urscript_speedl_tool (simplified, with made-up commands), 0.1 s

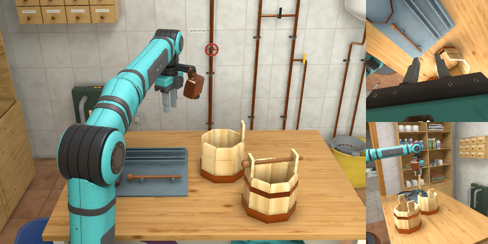R -54 564 1213, 0 100 0, 51 0 86, 35. Camera 829, -1 46 89, 100 2 0

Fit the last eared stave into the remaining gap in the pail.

speedl(in_tool([0.284, -0.019, 0.006, 0.00, 0.02, -0.49]), a=5)
rq_move(175)
